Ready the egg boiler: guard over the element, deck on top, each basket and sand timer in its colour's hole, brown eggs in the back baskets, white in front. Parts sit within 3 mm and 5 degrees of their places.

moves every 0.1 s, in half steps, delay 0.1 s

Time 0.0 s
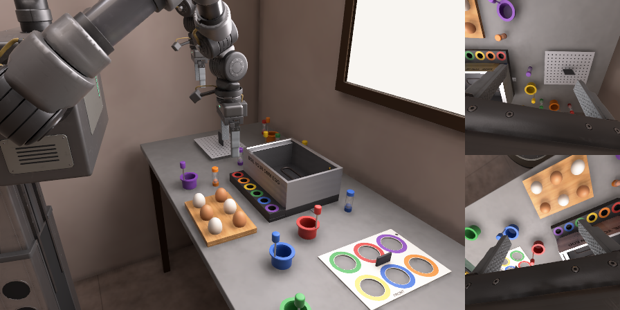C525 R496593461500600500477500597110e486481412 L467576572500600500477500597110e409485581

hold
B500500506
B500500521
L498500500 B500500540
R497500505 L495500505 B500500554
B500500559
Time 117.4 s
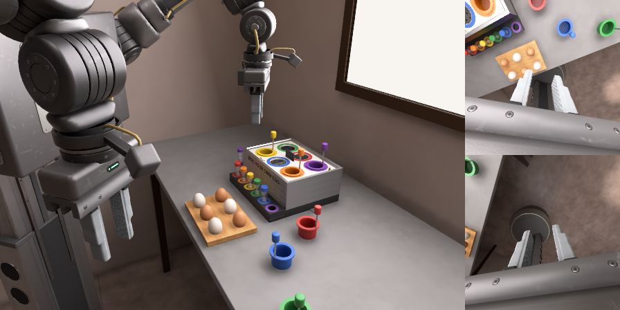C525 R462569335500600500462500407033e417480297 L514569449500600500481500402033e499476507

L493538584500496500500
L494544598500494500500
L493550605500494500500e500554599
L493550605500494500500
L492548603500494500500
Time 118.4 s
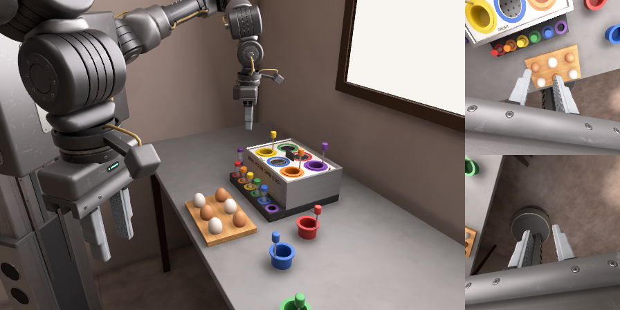C525 R462569335500600500462500408033e417480296 L510594501500600500492500400036e490501553

L493550605500494500500
L494548602502494500500
L492548603502492500500
L492548601
L492548601500494500500
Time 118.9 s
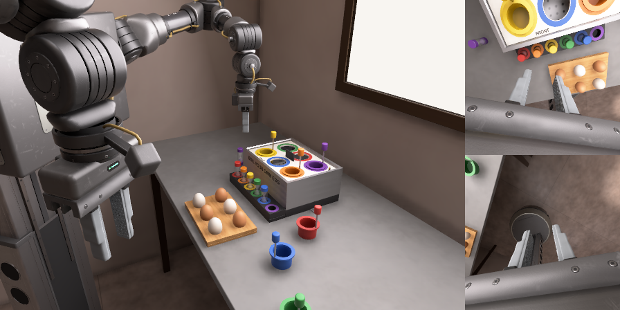C525 R462569335501600500462500408033e417480297 L508605525500600500497500400036e474517572

L492548603500494500500e431560550
L492548603502494500500e435554539
L493550605502494500500
L494548600502492498500
L492548601
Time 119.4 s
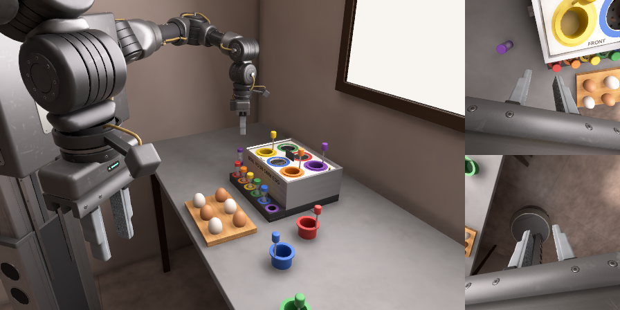C525 R462569335501600500462500408033e417480297 L506619554499600500503500400036e457530582

L493552596500494500500e469514511
L494558588500494500500e485506507
L498558561
L499556533502498498500
L502532510
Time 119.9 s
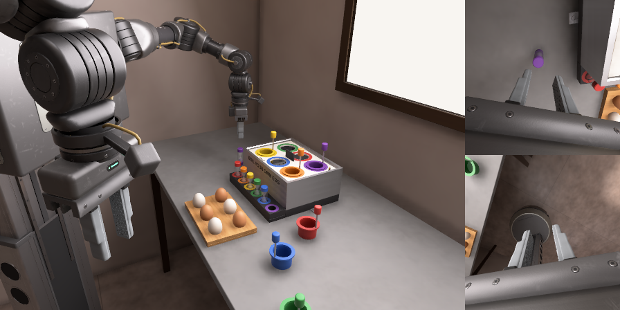C525 R462569335500600500462500408033e418479296 L504634573500600500507500400036e454531583

hold
L502498498
hold
hold
hold
